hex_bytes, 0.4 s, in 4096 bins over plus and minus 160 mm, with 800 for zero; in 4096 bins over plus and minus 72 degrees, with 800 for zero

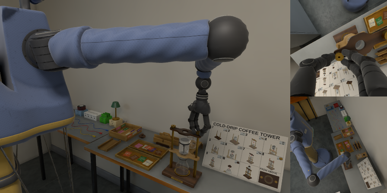R 298 425 937, 1 100 0, -44 0 90, 16, tips 0 -21 176, 15 18 178, -15 18 178. Base. Camera 735, 1 25 97, 100 -2 0

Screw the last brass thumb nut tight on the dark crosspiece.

8188068027FF803CA0FDA800800800800800800800800800800800800
